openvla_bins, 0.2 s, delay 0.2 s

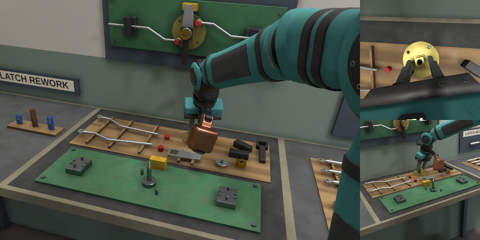R 62 31 932, -6 68 73, 100 4 5, 41. Camera 480, 5 -89 -45

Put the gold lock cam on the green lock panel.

128 128 129 128 128 128 3
